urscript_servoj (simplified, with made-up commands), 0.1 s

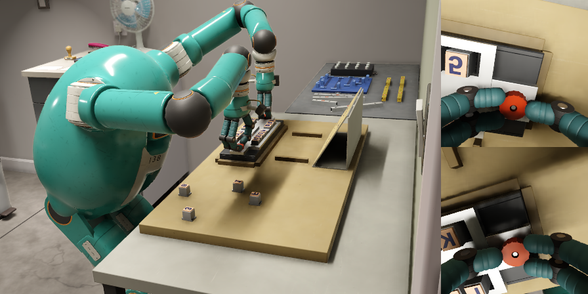R joints 113 48 -62 117 99 -98 -161, 396 -37 65, -2 1 -100, -25 -97 -1, 17, tips 0 -19 130, 12 16 132, -12 15 131. L joints 139 88 -102 131 -73 78 164, 398 230 65, 1 0 -100, -13 99 0, 17, tips 0 18 130, 12 -16 131, -12 -16 131. Torso joints 375. Base. Camera 806 -1202 539, -34 87 -36, 94 35 -6
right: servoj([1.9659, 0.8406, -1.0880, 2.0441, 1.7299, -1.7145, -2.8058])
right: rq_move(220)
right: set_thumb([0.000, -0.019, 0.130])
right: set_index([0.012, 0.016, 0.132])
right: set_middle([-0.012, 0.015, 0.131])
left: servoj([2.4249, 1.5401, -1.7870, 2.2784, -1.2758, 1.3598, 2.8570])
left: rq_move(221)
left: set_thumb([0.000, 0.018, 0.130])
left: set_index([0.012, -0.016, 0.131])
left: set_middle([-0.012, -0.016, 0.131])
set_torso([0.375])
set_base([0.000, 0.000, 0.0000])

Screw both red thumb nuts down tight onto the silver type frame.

right: servoj([1.9736, 0.8484, -1.0975, 2.0508, 1.7301, -1.6999, -2.4478])
right: rq_move(252)
right: set_thumb([0.000, -0.014, 0.127])
right: set_index([0.012, 0.011, 0.129])
right: set_middle([-0.012, 0.012, 0.129])
left: servoj([2.3883, 1.5465, -1.7435, 2.2787, -1.2778, 1.3709, 2.4911])
left: rq_move(252)
left: set_thumb([0.000, 0.012, 0.126])
left: set_index([0.012, -0.012, 0.128])
left: set_middle([-0.012, -0.012, 0.128])
set_base([0.000, 0.000, -0.0001])
